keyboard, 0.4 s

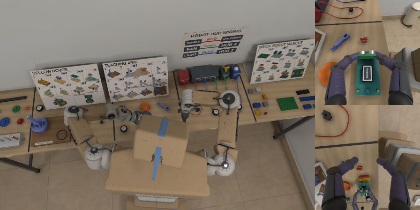R 169 1312 520, 1 100 0, 1 0 -100, 45, tips 0 -31 146, 0 31 146. L -32 1359 526, 75 66 11, 14 1 -99, 37, tips 0 25 145, 0 -28 146. Base. Camera 1437, 0 91 42, 100 -1 0

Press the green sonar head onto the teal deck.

R> x11 thumb 0 5 0 index 0 -5 0 L> r3 x1 thumb 0 37 16 index 0 -53 30
